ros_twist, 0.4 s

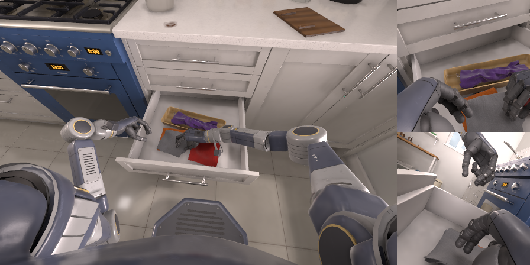R 437 123 35, -15 57 -81, 11 82 56, 28, tips 15 25 125, 24 68 126, 6 68 125, -10 40 66, -21 39 59. L 414 264 155, -5 -50 -86, -99 10 0, 20, tips 15 -29 124, 23 -64 126, 6 -65 125, -10 -40 66, -22 -39 59. Base. Head 6 57. Camera 102 8 703, 54 5 -84, 10 -100 0

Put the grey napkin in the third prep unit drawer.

right_twist: {linear: {x: 0.004, y: 0.005, z: -0.015}, angular: {x: 0.00, y: 0.00, z: 0.00}}
right_gripper: {position: 0.028}
right_thumb: {thumb_x: 0.000, thumb_y: 0.000, thumb_z: 0.000}
right_index: {index_x: 0.000, index_y: 0.000, index_z: 0.000}
right_middle: {middle_x: 0.000, middle_y: 0.000, middle_z: 0.000}
right_ring: {ring_x: 0.000, ring_y: 0.000, ring_z: 0.000}
right_little: {little_x: 0.000, little_y: 0.000, little_z: 0.000}
left_twist: {linear: {x: 0.000, y: 0.000, z: 0.000}, angular: {x: 0.00, y: 0.00, z: 0.00}}
left_gripper: {position: 0.020}
left_thumb: {thumb_x: 0.000, thumb_y: 0.000, thumb_z: 0.000}
left_index: {index_x: 0.000, index_y: 0.000, index_z: 0.000}
left_middle: {middle_x: 0.000, middle_y: 0.000, middle_z: 0.000}
left_ring: {ring_x: 0.000, ring_y: 0.000, ring_z: 0.000}
left_little: {little_x: 0.000, little_y: 0.000, little_z: 0.000}
cmd_vel: {linear: {x: 0.000, y: 0.000}, angular: {z: 0.000}}
head: {pan: 0.00, tilt: 0.00}
